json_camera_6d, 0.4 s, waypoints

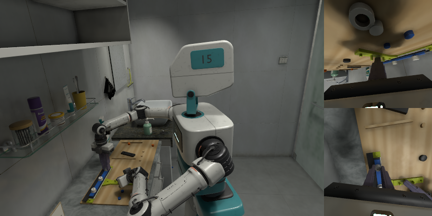R -341 363 1206, 7 94 33, 92 7 -38, 21. L -239 402 1117, -53 35 77, -73 27 -63, 0. Base. Camera 765, -7 -94 -33
{"right": {"position": [-0.341, 0.363, 1.206], "rotation": [0.386, -0.331, 0.861, 0.920, 0.071, -0.385], "gripper": 0.021}, "left": {"position": [-0.239, 0.402, 1.117], "rotation": [0.421, 0.900, -0.112, -0.734, 0.265, -0.625], "gripper": 0.000}, "base": [0.000, 0.000, 0.000]}

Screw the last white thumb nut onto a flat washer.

{"right": {"position": [-0.342, 0.364, 1.206], "rotation": [0.482, -0.322, 0.815, 0.874, 0.106, -0.475], "gripper": 0.010}, "left": {"position": [-0.238, 0.410, 1.118], "rotation": [0.434, 0.892, -0.125, -0.731, 0.268, -0.627], "gripper": 0.000}, "base": [0.000, 0.000, 0.000]}
